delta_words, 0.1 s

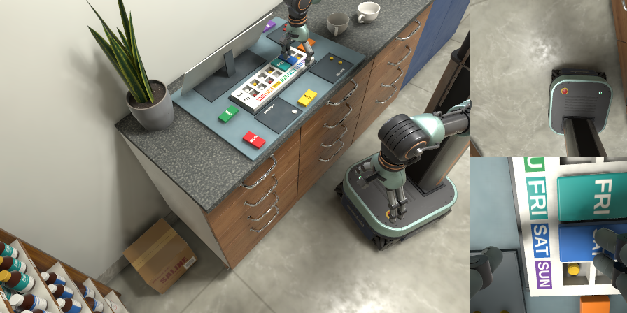R 125 845 1009, 2 100 -2, -70 2 71, 77, tips 0 -48 145, 12 46 148, -12 46 148. L 263 794 402, 0 100 0, -42 0 91, 126, tips 0 75 145, 12 -74 147, -12 -74 147. Base. Camera 918, -11 82 56, 99 13 0

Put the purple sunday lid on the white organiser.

R right 2 up 3 away 2 tipnear 1 open 6t500497500i500503499m500503499 L right 2 tipaway 0
